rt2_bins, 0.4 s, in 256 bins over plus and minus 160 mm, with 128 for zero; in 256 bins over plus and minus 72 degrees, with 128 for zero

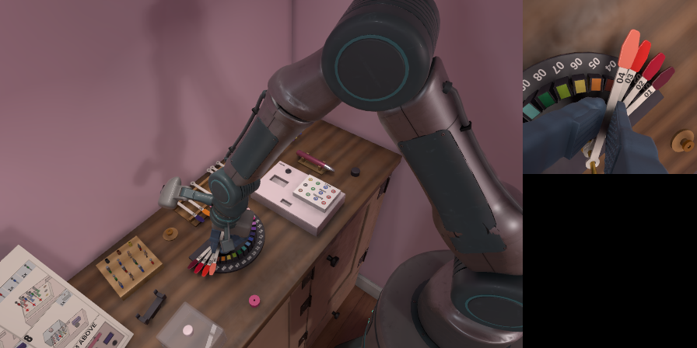R 527 174 37, 23 16 -96, 81 52 28, 7. Camera 112 413 768, 49 -48 -73, -74 -67 -6

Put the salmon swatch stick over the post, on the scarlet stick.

0 128 128 128 128 128 128 222
